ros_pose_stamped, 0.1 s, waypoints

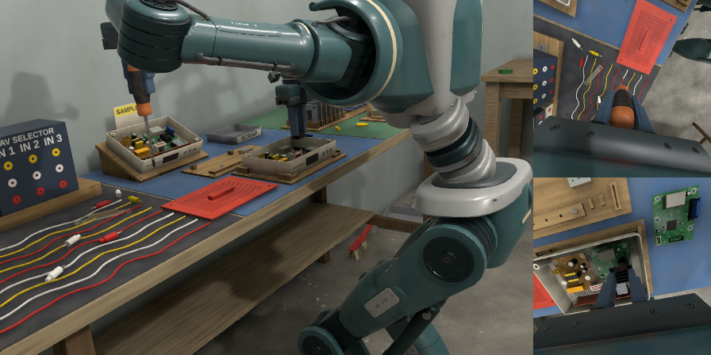R 365 -81 72, -1 1 -100, 0 -100 -1, 22. L 397 365 255, -1 -1 -100, -99 -13 1, 29. Base. Camera -393 971 376, 61 -73 -31, -78 -62 -8
right_pose: {position: {x: 0.3653, y: -0.0812, z: 0.0716}, orientation: {x: -1.000, y: 0.001, z: 0.006, w: 0.003}}
right_gripper: {position: 0.0218}
left_pose: {position: {x: 0.3966, y: 0.3654, z: 0.2552}, orientation: {x: 0.752, y: -0.659, z: -0.001, w: 0.007}}
left_gripper: {position: 0.0288}
base: {forward: 0.0000, left: 0.0000, turn_left: 0.000}

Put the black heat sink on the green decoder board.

right_pose: {position: {x: 0.4051, y: -0.1693, z: 0.0738}, orientation: {x: -1.000, y: -0.001, z: 0.006, w: -0.002}}
right_gripper: {position: 0.0188}
left_pose: {position: {x: 0.3962, y: 0.3654, z: 0.2556}, orientation: {x: 0.755, y: -0.656, z: 0.000, w: 0.009}}
left_gripper: {position: 0.0000}
base: {forward: 0.0000, left: -0.0002, turn_left: 0.000}
